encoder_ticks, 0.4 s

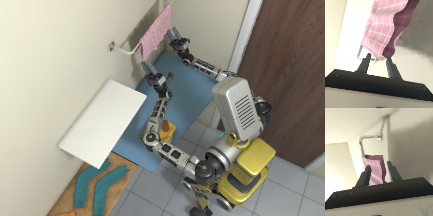R joints 66 25 -51 54 -115 -45 76, 711 -233 376, 61 9 79, 78 13 -61, 46. L joints 81 13 -86 75 -62 -76 19, 627 35 385, 64 5 77, 76 6 -64, 44. Torso joints 327. Base. Camera -108 639 1554, 36 -35 -86, -70 -71 0
2804,2328,1465,2661,740,1539,2908,46,2966,2194,1064,2900,1345,1184,2268,44,327,0,0,2048

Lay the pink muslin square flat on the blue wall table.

2807,2331,1470,2670,746,1549,2901,46,2973,2189,1070,2889,1350,1190,2264,44,327,0,0,2048
